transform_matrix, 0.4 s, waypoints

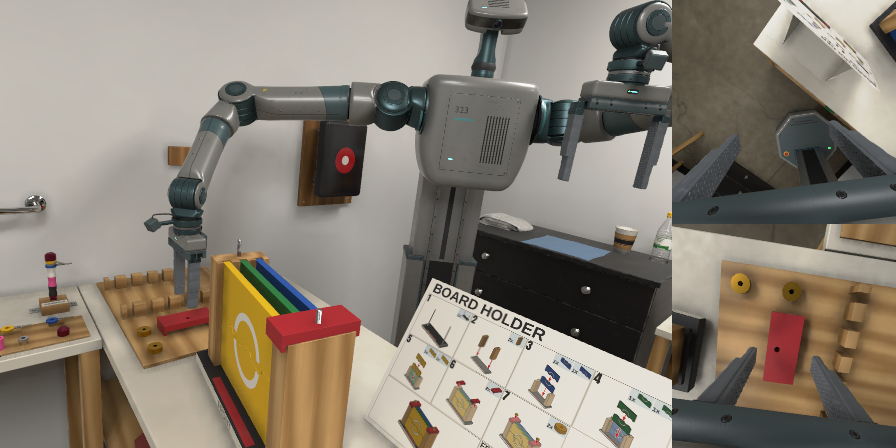R 361 -708 91, 0 0 -100, -74 -68 0, 78. L 504 134 496, 0 0 -100, 0 -100 0, 128. Base. Camera 1304 -317 551, -97 -4 -24, -6 99 10
right matrix: 0.677 -0.736 -0.002 0.361 -0.736 -0.677 -0.004 -0.708 0.002 0.004 -1.000 0.091; gripper: 0.078
left matrix: 1.000 0.000 -0.002 0.504 0.000 -1.000 0.001 0.134 -0.002 -0.001 -1.000 0.496; gripper: 0.128
base: 0.000 0.000 0.000

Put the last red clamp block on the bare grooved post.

right matrix: 0.677 -0.736 -0.003 0.360 -0.736 -0.677 -0.004 -0.707 0.001 0.005 -1.000 0.034
left matrix: 1.000 0.000 -0.001 0.504 0.000 -1.000 0.002 0.134 -0.001 -0.002 -1.000 0.495
